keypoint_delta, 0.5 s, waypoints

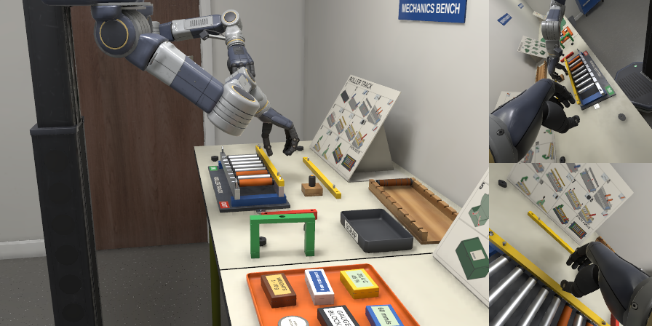R 92 409 1544, 0 100 2, 96 -1 29, 33, tips 15 23 125, 21 71 125, 4 71 125, -12 72 122, -28 74 110. L -31 262 1802, 0 100 0, -24 0 97, 26, tips 15 -26 125, 21 -67 126, 4 -67 125, -13 -68 122, -27 -69 109. Base. Camera 511, 0 28 96, 100 2 0

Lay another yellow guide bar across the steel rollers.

R625539549500501498501501495t500500500i500500500m500500500r500500500l500500500 L501501501498499503500499495t500500500i500500500m500500500r500500500l500500500 B500500500
